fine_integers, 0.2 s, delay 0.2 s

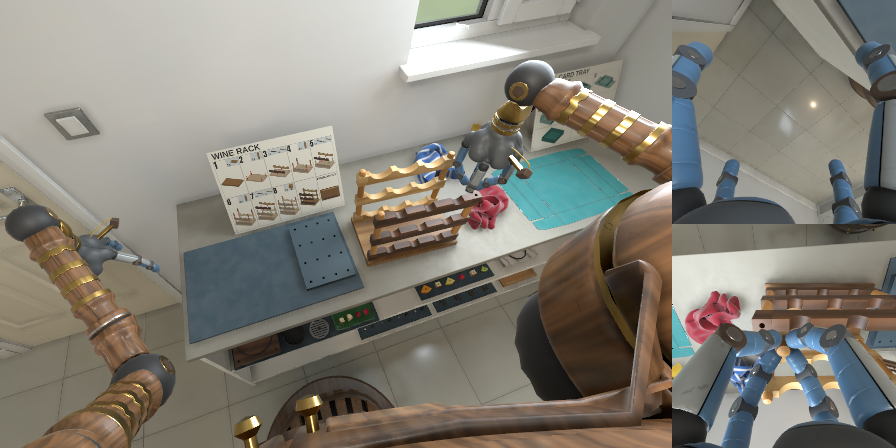R 516 -541 321, 0 2 -100, 74 68 1, 14, tips 0 -17 178, 17 0 177, 0 17 178, -17 -1 177. L 638 479 125, 0 0 -100, 0 -100 0, 195, tips 0 110 179, 110 0 179, 0 -110 179, -110 0 179. Base. Head -18 56. Camera 104 -24 943, 53 -17 -83, -30 -95 0
51610,-54108,32123,-12585,-28682,-203,1419,0,-1712,17766,1685,-42,17727,10,1667,17764,-1724,-73,17742,63787,47865,12530,-31408,8,28,19540,0,10976,17884,10971,3,17885,3,-10975,17883,-10981,4,17880,0,0,0,-3072,9788

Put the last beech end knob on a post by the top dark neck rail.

51251,-57475,30648,-12625,-28724,-83,0,0,171,16650,-620,-43,16319,7,-959,15995,777,-55,16137,63783,47868,12510,-31407,7,29,19540,0,10976,17884,10971,3,17885,3,-10975,17884,-10981,4,17880,-8,-1,-2,-3065,9789
